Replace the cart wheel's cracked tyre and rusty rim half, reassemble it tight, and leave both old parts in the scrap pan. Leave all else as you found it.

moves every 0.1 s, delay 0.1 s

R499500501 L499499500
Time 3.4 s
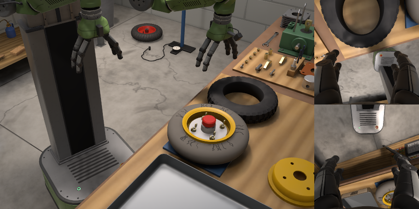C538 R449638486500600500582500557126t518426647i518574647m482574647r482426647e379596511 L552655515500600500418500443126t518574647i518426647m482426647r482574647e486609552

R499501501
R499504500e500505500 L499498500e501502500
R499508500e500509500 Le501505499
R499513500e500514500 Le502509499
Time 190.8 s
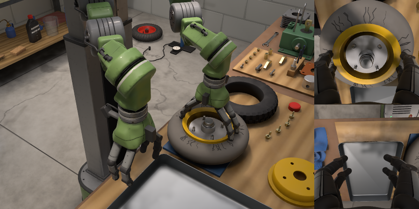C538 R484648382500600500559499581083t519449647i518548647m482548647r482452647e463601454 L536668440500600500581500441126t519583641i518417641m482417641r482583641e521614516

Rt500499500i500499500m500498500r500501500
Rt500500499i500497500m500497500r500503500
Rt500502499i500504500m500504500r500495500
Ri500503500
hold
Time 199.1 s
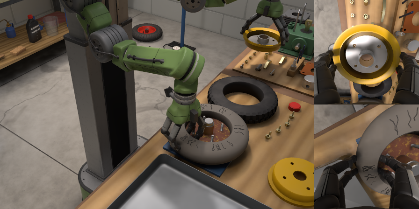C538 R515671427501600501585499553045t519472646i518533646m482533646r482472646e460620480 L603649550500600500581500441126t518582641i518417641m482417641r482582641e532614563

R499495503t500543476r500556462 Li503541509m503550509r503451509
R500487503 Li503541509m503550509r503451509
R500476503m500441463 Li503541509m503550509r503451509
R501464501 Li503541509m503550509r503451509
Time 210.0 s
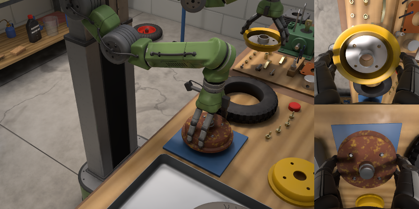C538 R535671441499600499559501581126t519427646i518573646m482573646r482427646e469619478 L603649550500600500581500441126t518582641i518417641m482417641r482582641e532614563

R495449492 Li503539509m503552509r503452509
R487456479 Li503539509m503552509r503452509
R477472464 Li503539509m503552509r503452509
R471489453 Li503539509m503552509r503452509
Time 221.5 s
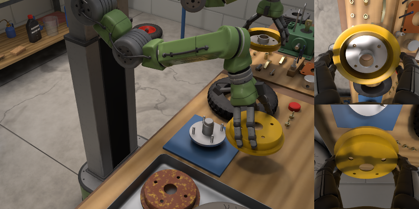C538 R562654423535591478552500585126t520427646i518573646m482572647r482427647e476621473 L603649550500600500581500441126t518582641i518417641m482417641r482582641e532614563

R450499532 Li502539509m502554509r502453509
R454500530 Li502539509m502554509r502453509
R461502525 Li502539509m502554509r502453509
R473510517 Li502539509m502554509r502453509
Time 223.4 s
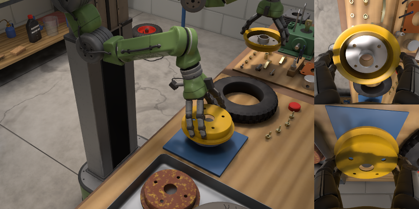C538 R535664441535591479552500585126t519427646i518573646m482572647r482427647e448626490 L603649550500600500581500441126t518582641i518417641m482417641r482582641e532614563

R499504500i501453505m501448504r501548505 Li502539509m502554509r502453509
R499504500i501453505m501448504r501548505 Li502539509m502554509r502453509
R498504500t498533506i501453505m501448504r501548505 Li502539509m502554509r502453509
R498504500i501453505m501448504r501548505 Li502539509m502554509r502453509
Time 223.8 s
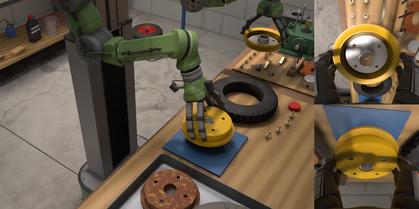C538 R535666441535591479552500585126t519427646i518573646m482572647r482427647e448627490 L603649550500600500581500441126t518582641i518417641m482417641r482582641e532614563

R498504501i501453505m501448504r501548505 Li502539509m502554509r502453509
R499504501i501453505m501448504r501548505 Li502539509m502554509r502454509
R499504500i501453505m501448504r501548505 Li502539509m502554509r502454509
R498505500i501453505m501448504r501548505 Li502539509m502554509r502454509
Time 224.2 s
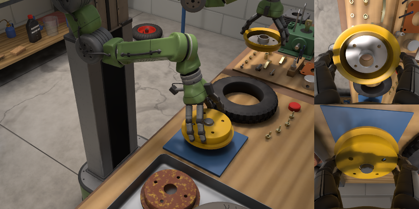C538 R535668441535591479552500585126t519427646i518573646m482572647r482427647e447627490 L603649550500600500581500441126t518582641i518417641m482417641r482582641e532614563

R498505500i501453505m501448504r502548505 Li502539509m502554509r502453509
R498505501i502453505m502448504r502548505 Li502539509m502554509r502453509
R498504500i502453505m502447504r502548505 Li502539509m502554509r502454509
R498504500i502453505m502447504r502547505 Li502539509m502554509r502454509
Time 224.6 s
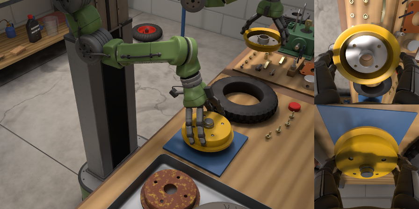C538 R535671441535591479552500585126t519427646i518573646m482572647r482427647e447628490 L603649550500600500581500441126t518582641i518417641m482417641r482582641e532614563

R499504500t498534506i502453506m502447504r502547505 Li502539509m502554509r502454509
R498505500i502453505m502448504r502547505 Li502539509m502554509r502454509
R498505500i502453505m502447504r502547505 Li502539509m502554509r502454509
R499504500i502453506m502447504r502547505 Li502539509m502554509r502454509
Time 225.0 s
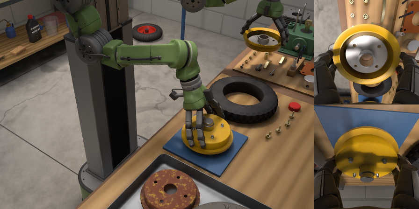C538 R535674441535591479552500585126t519427646i518573646m482572647r482427647e446628491 L603649550500600500581500441126t518582641i518417641m482417641r482582641e532614563

R499504500i502453506m502447504r502547505 Li502539509m502554509r502454509
R498504500i502454506m502447504r502547505 Li502539509m502554509r502454509
R498504501i502454505m502447504r502547505 Li502539509m502554509r502454509
R498504501i502453506m502447504r502547505 Li502539509m502554509r502454509
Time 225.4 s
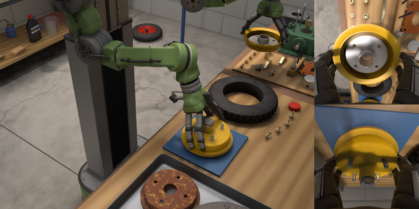C538 R535676441535591479552500585126t519427646i518573646m482572647r482427647e446628491 L603649550500600500581500441126t518582641i518417641m482417641r482582641e532614563

Ri502454506m502447504r502547505 Li502539509m502554509r502454509
Ri502454506m502447504r502547505 Li502538509m502554509r502454509
Ri502454506m502447504r502547505 Li502538509m502554509r502454509
R499499500i502454506m502447504r502547505 Li502538509m502554509r502454509
R499500500t499526505i501465506m501460506r501535506 Li502539509m502554509r502454509
Rt499508503i500489504m500487504r500512504 Li502539509m502554509r502454509
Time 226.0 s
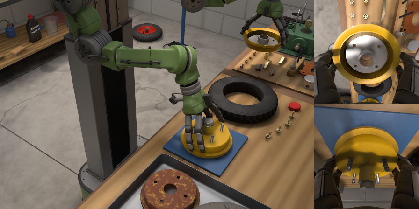C538 R535677441535591478552500585126t519427646i518573646m482573647r482427647e446629491 L603649550500600500581500441126t518582641i518417641m482417641r482582641e532614563

R498499500t500499500i500501500m500501500r500499500 Li502538509m502554509r502454509
R498498500t500499500i500501500m500501500r500499500 Li502538509m502554509r502454509
R499496500t500499500i500501500m500502500r500499500 Li502538509m502554509r502454509
R499488500t500499499i500501499m500502499r500498499 Li502538509m502554509r502454509
R499479500t500495497i500504497m500505497r500495497 Li502538509m502554509r502454509
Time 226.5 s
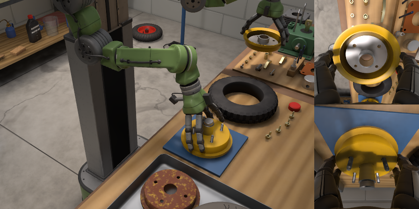C538 R535676441535591478552500585126t519424646i518576646m482576646r482425646e446628491 L603649550500600500581500441126t518582641i518417641m482417641r482582641e532614563

R498472500t500494496i500506496 Li502538509m502554509r502454509
R499467501t500496497i500505497m500504497r500496497 Li502538509m502554509r502454509
R501459504t500499499i500502499 Li502538509m502554509r502454509
R506455510501500501500 Lt499468508i502538509m502554509r502454509
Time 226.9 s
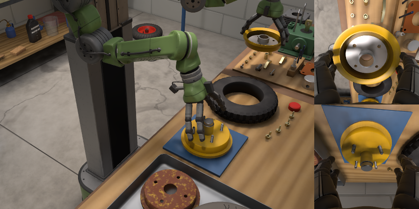C538 R535665441535591478552500585126t519418642i518581642m482580643r482420643e447627490 L603649550500600500581500441126t518582641i518417641m482417641r482582641e532614563

R518468523505501507500 Li502538509m502554509r502454509
R530486537509503513500m500501500 Li502538509m502554509r502454509
R537499546511503516500 Li502538509m502554509r502454509
R538505549511503516500 Li502538509m502554509r502454509
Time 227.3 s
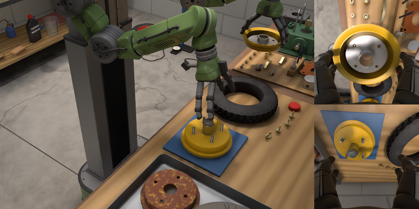C538 R544654452523596485555500584126t519419642i518581643m482581643r482419642e459623485 L603649550500600500581500441126t519582641i518417641m482417641r482582641e532614563

R534507545510503514500 Li502538509m502554509r502454509
R529506539508503511500 Li502538509m502554509r502454509
R521504529506502509500 Li502538509m502554509r502454509
R514503520505501506500 Li502538509m502554509r502454509
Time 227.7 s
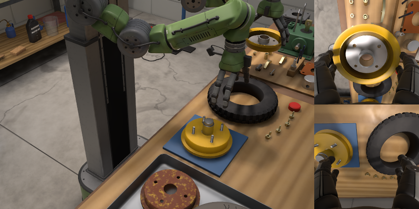C538 R558657470504600496558500581126t519419642i518581643m482581643r482419642e480617483 L603649550500600500581500441126t519582641i518417641m482417641r482582641e532614563

R506502510503501503500 Li502538509m502554509r502454509
R501501503 Li502538509m502554509r502454509
R499499500 Li502538509m502554509r502454509
Li502538509m502554509r502454509
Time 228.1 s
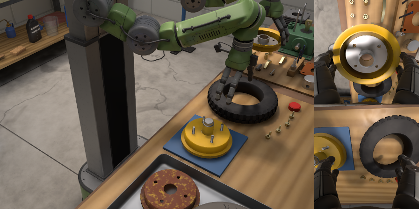C538 R561658474500600500559501581126t519419642i518581643m482581643r482419642e487615483 L603649550500600500581500441126t519582641i518417641m482417641r482582641e532614563

Li502538509m502554509r502454509
Li502538509m502554509r502454509
Li502538509m502554509r502454509
Li502538509m502554509r502454509
Li502538509m502554509r502454509
Li502538509m502554509r502454509
R498503500t500505504i500495503m500493504r500504503 Li502538509m502554509r502454509
R498510499t500511504i500490504m500488504r500509504 Li502538509m502554509r502454509
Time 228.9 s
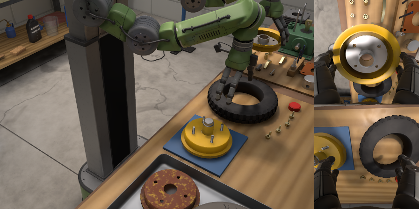C538 R561658474500600500559500581126t519419642i518581643m482581643r482419642e486615483 L603649550500600500581500441126t519582641i518417641m482417641r482582641e532614563

R498515499t500511504i500489504m500487504r500510504 Li502538509m502554509r502454509
R497517499t500509501i500490502m500489501r500511502 Li502538509m502554509r502454509
R497517499i500489501m500489500r500511501 Lt498468508i502538509m502554509r502454509
R498517499i500488500m500489500r500512500 Li502538509m502554509r502454509
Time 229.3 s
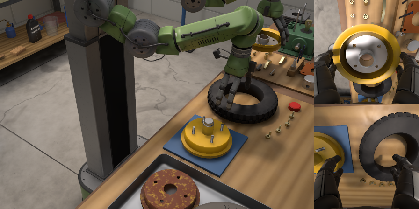C538 R560664473500600500559500581121t519432647i518569647m482566647r482431647e486618483 L603649550500600500581500441126t519582641i518417641m482417641r482582641e532614563

R498517500t500503500i500489500m500488500r500512500 Li502538509m502554509r502454509
R498517500t500509501i500489500m500488500r500511500 Li502538509m502554509r502454509
R498517500t500511500i500489500m500489500r500512500 Li502538509m502554509r502454509
R498517500t500510500i500496500m500495500r500505500 Li502538509m502554509r503454509
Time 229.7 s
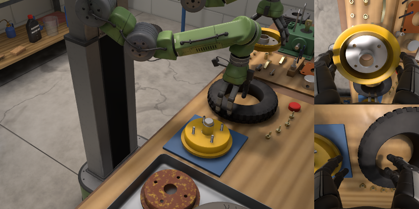C538 R560672473500600500559500581101t519438647i518555647m482552647r482445647e485620483 L603649550500600500581500441126t518582641i518417641m482417641r482582641e532614563

R498516499t500509500i500496500m500496500r500505500 Li502538509m503554509r503454509
R499515500t500508500i500496500r500503500 Li503538509m503554509r503454509
R499511500t500499500i500495500m500495500r500505500 Li503538509m503554509r503454509
Rt500509500i500480498m500481498r500520498 Li503538509m503554509r503454509
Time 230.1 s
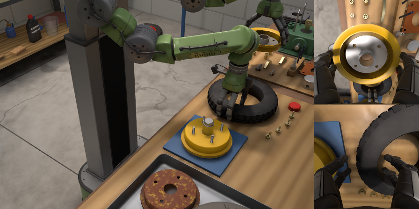C538 R560679473500600500559500581083t519450647i518549647m482547647r482452647e484622483 L603649550500600500581500441126t518582641i518417641m482417641r482582641e532614563

Rt500502500i500499500m500501500r500501500 Li503538509m503554509r503454509
Rt500508500i500493500m500495500r500506500 Li503538509m503554509r503454509
Rt499500500i500509501m500510501r500491501 Li503538509m503554509r503454509
Ri500506500m500506500r500494500 Li503538509m503554509r503454509
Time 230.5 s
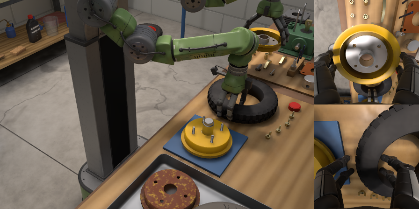C538 R560679473500600500559500581070t519454647i518541647m482541647r482459647e484623483 L603649550500600500581500441126t518582641i518417641m482417641r482582641e532614563

Rt500498500 Li503538509m503554509r503454509
Li503538509m503554509r503454509
Rt500505500i500495500m500495500r500505500 Li503538509m503554509r503454509
Rt500505500i500495500m500495500r500505500 Li503538509m503554509r503454509
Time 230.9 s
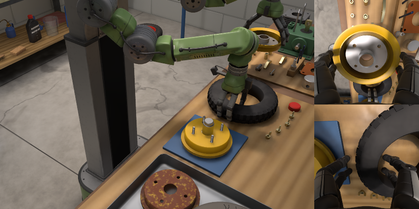C538 R560679473500600500559500581078t518453647i518546647m482547647r482454647e484623483 L603649550500600500581500441126t518582641i518417641m482417641r482582641e532614563

Rm500495500r500505500 Li503538509m503554509r503454509
Rt500505500i500495500m500495500r500505500 Li503538509m503554509r503454509
Ri500495500m500495500r500505500 Lt497468508i503538509m503554509r503454509
Rt500505500i500495500m500495500r500505500 Li503538509m503554509r503454509
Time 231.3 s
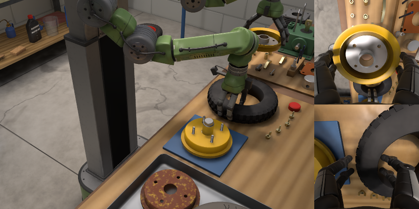C538 R560679473500600500559500581065t518460647i518540647m482540647r482460647e484623483 L603649550500600500581500441126t518582641i518417641m482417641r482582641e532614563

Rt500505500i500495500m500495500r500505500 Li503538509m503554509r503454509
Rt500505500i500495500m500495500r500505500 Li503538509m503554509r503454509
Rt500505500i500495500m500495500r500505500 Li503538509m503554509r503454509
Rt500505500i500495500m500495500r500505500 Li503538509m503555509r503454509
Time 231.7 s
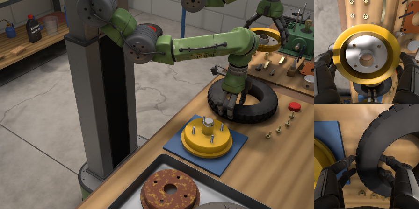C538 R560679473500600500559500581054t518466647i518535647m482535647r482466647e484623483 L603649550500600500581500441126t518582641i518417641m482417641r482582641e532614563

R498500499t500502500i500500499m500500499r500501500 Li503538509m503555509r503454509
Rt500518495i500475493m500475493r500525493 Li503538509m503555509r503454509
Rt500535486i500452478m500452478r500547478 Li503538509m503554509r503454509
Rt500546475i500439461m500439461r500559461 Li503538509m503554509r503454509
R499496500t500544476r500558462 Li503538509m503555509r503454509
R499490500t500543477r500557463 Li503538509m503555509r503454509
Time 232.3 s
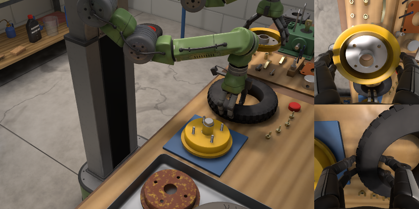C538 R560679473500600499559501581047t518470646i518533646m482533646r482470646e484623483 L603649550500600500581500441126t518582641i518417641m482417641r482582641e532614563

R499481500 Li503538509m503555509r503454509
R499474500i500440461 Li503538509m503555509r503454509
R499466500502499498500 Li503538509m503555509r503454509
R499454500503500497500 Li503538509m503555509r503454509
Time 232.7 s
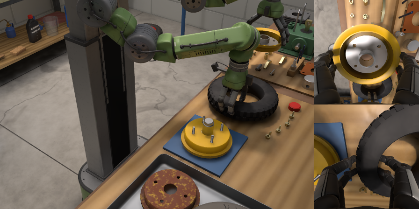C538 R560673473499600498559502581046t518471645i518533646m482533646r482470645e484621483 L603649550500600500581500441126t518582641i518417641m482417641r482582641e532614563

R497447496504500497500 Li503538509m503555509r503454509
R493446491504500497500 Li503538509m503555509r503454509
R484457480 Li503538509m503555509r503454509
R475473467 Li503538509m503555509r503454509
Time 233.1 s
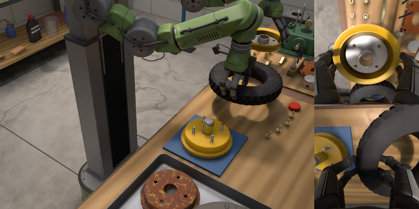C538 R559656472500600500559500581046t519471645i518533646m482533646r482470645e485615482 L603649550500600500581500441126t518582641i518417641m482417641r482582641e532614563

R468487457 Li503538509m503555509r503454509
R466493454 Li503538509m503555509r503454509
R466494454 Li503538509m503555509r503454509
R466495455 Li503538509m503555509r503454509
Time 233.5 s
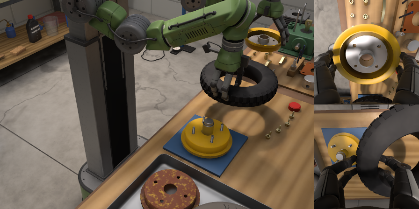C538 R548650457501600500559499581046t519471645i518533646m482533646r482470645e478612479 L603649550500600500581500441126t518582641i518417641m482417641r482582641e532614563

R466495455 Li503538509m503555509r503454509
R466495455 Li503538509m503555509r503454509
R466495455 Li503538509m503555509r503454509
R466496456 Li503538509m503555509r503454509
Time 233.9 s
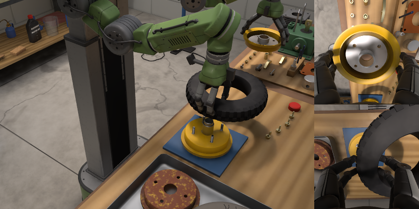C538 R535649439500600501559499581046t519471645i518533646m482533646r482470645e471611476 L603649550500600500581500441126t518582641i518417641m482417641r482582641e532614563

R471500462 Li503538509m503555509r503454509
R477508471 Li503538509m503555509r503454509
R485516482 Li503538509m503555509r503454509
R492522491 Li503538509m503555509r503454509
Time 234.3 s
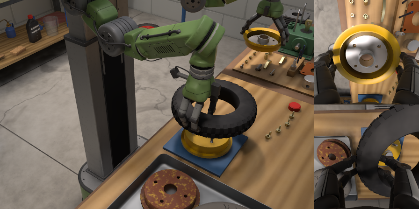C538 R523651423500600501559499581046t519471645i518533646m482533646r482470645e468611473 L603649550500600500581500441126t518582641i518417641m482417641r482582641e532614563

R497523497 Li503538509m503555509r503454509
R498520500 Li503538509m503555509r503454509
R499512501 Li503538509m503555509r503454509
Re496487502 Li503538509m503555509r503454509
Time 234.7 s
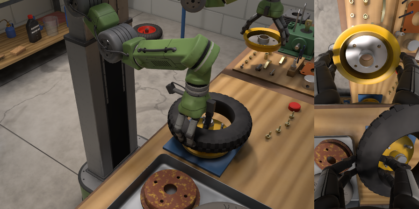C538 R522661421500600500559500581046t519471645i518533646m482533646r482470645e467616473 L603649550500600500581500441126t518582641i518417641m482417641r482582641e532614563

R499498501503500497500 Li503538509m503555509r503454509
Li503538509m503555509r503454509
R498497501503500497500 Li503538509m503555509r503454509
Li503538509m503555509r503454509
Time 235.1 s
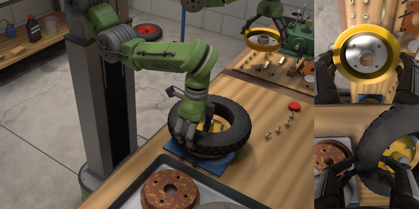C538 R522663421501600501559499581046t519471645i518533646m482533646r482470645e467617473 L603649550500600500581500441126t518582641i518417641m482417641r482582641e532614563

Li503538509m503555509r503454509
Li503538509m503555509r503454509
Li503538509m503555509r503454509
Li503538509m503555509r503454509
Li503538509m503555509r503454509
R499498501 Li503538509m503555509r503454509
Li503538509m503555509r503454509
Li503538509m503555509r503454509
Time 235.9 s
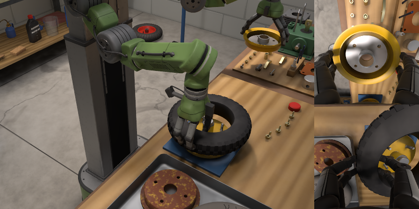C538 R522663421501600501559498581046t519471645i518533646m482533646r482470645e467617473 L603649550500600500581500441126t518582641i518417641m482417641r482582641e532614563

R499496501 Li503538509m503555509r503454509
Li503538509m503555509r503454509
Rt500542478i500440460r500556464 Li503538509m503555509r503454509
R498499500 Li503538509m503555509r503454509
R498500500 Li503538509m503555509r503454509
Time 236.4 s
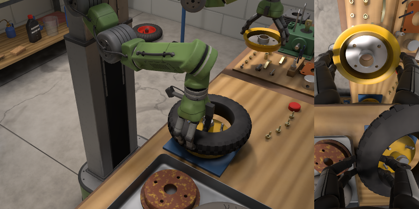C538 R522663421501600501559498581046t519471645i518533646m482533646r482470645e467617473 L603649550500600500581500441126t518582641i518417641m482417641r482582641e532614563

R498502500 Li503538509m503555509r503454509
R499502500 Li503538509m503555509r503454509
R499503501 Li503538509m503555509r503454509
R499503501503500498500 Li503538509m503555509r503454509
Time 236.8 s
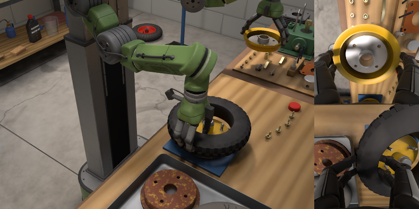C538 R522665421501600501559498581046t519471645i518533646m482533646r482470645e467618473 L603649550500600500581500441126t518582641i518417641m482417641r482582641e532614563

R499503501 Li503538509m503555509r503454509
R498503500 Li503538509m503555509r503454509
R498503500 Li503538509m503555509r503454509
R499502500 Li503538509m503555509r503454509
